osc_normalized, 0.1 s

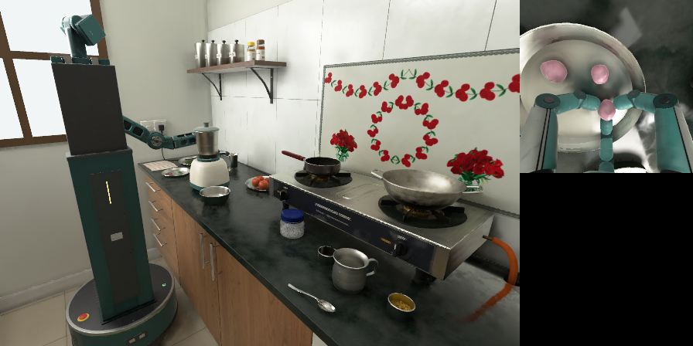R 35 -592 3, -13 5 -99, -34 93 9, 23, tips 0 -19 136, 17 10 136, -18 11 137. Base. Camera -1417 95 503, 78 -55 -30, -58 -81 0

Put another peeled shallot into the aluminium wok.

[0.000, 0.000, 0.000, 0.000, 0.000, 0.000, 0.94, 0.000, 0.000, 0.000, -0.009, -0.003, -0.006, 0.008, -0.006, -0.005, 0.000, 0.000, 0.000]
